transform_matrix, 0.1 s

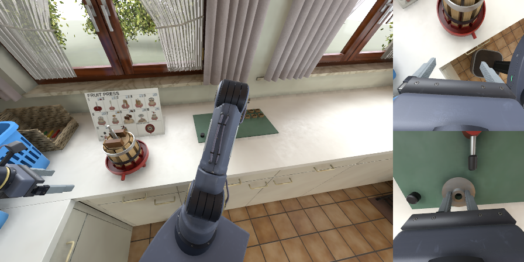R 190 -672 38, 0 0 -100, -77 -64 0, 31. L 523 12 217, 3 -42 -91, -100 -8 0, 110. Base. Head -59 46. Camera 14 -72 663, 36 -59 -72, -86 -52 0
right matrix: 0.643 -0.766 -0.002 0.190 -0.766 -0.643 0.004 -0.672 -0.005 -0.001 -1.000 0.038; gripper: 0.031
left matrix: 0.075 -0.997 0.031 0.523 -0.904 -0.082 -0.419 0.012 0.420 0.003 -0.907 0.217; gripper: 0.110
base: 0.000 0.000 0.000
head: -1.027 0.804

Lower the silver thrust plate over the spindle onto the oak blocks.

right matrix: 0.643 -0.766 -0.001 0.208 -0.766 -0.643 0.001 -0.661 -0.002 0.000 -1.000 0.055; gripper: 0.000
left matrix: 0.076 -0.997 0.031 0.523 -0.904 -0.082 -0.419 0.012 0.421 0.003 -0.907 0.217
